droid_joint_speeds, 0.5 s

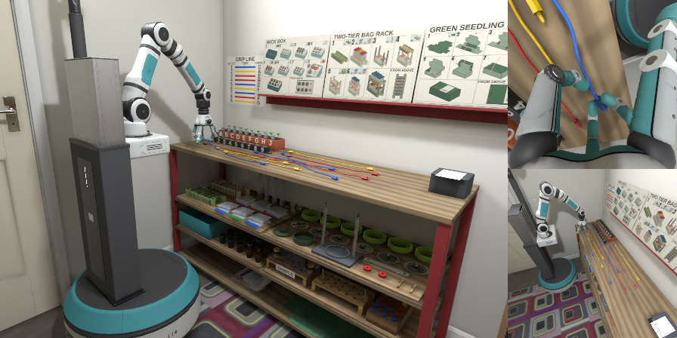R joints -11 19 118 -3 43 -91, 515 89 832, 1 -4 -100, -24 97 -4, 28, tips 0 -21 134, 110 -36 132, 12 18 135, -13 20 135, -112 -36 130. Torso joints 562. Base. Camera -623 -1312 1173, 71 65 -27, 68 -74 2

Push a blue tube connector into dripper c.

[0.00, -0.02, 0.00, 0.00, 0.02, 0.00, 0.94, 0.000, 0.005, -0.003, 0.000, 0.000, 0.000, 0.000, -0.003, -0.004, 0.003, -0.005, -0.006, 0.000, 0.000, 0.000, 0.000, 0.000, 0.000, 0.000]
